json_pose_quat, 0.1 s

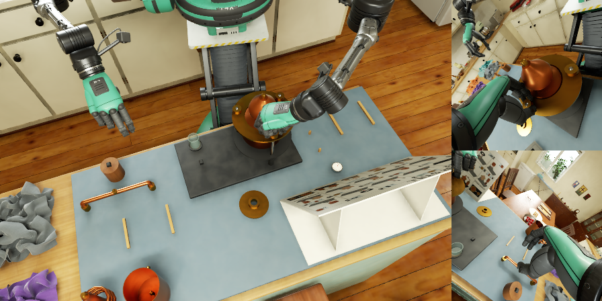R 476 -298 254, 14 5 -99, 92 37 14, 37, tips 15 21 124, 24 73 125, 6 72 125, -10 40 66, -21 39 59. L 510 80 190, 0 -1 -100, 39 92 -1, 13, tips 21 -32 123, 24 -58 124, 6 -62 125, -10 -43 56, -22 -42 51. Base. Camera 1000 -46 929, -52 -1 -85, 9 99 -7
{"right": {"position": [0.476, -0.298, 0.254], "rotation": [0.043, 0.556, 0.828, 0.059], "gripper": 0.037, "thumb": [0.015, 0.021, 0.124], "index": [0.024, 0.073, 0.125], "middle": [0.006, 0.072, 0.125], "ring": [-0.010, 0.040, 0.066], "little": [-0.021, 0.039, 0.059]}, "left": {"position": [0.510, 0.080, 0.190], "rotation": [0.003, 0.201, 0.979, -0.007], "gripper": 0.013, "thumb": [0.021, -0.032, 0.123], "index": [0.024, -0.058, 0.124], "middle": [0.006, -0.062, 0.125], "ring": [-0.010, -0.043, 0.056], "little": [-0.022, -0.042, 0.051]}, "base": [0.000, 0.000, 0.000]}

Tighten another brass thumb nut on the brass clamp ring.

{"right": {"position": [0.477, -0.298, 0.253], "index": [0.023, 0.072, 0.126], "middle": [0.007, 0.072, 0.125], "little": [-0.021, 0.040, 0.059]}, "left": {"position": [0.512, 0.080, 0.191], "rotation": [0.003, 0.201, 0.980, -0.003], "gripper": 0.000, "thumb": [0.020, -0.036, 0.122], "index": [0.024, -0.057, 0.124], "middle": [0.006, -0.061, 0.124], "little": [-0.021, -0.041, 0.052]}}
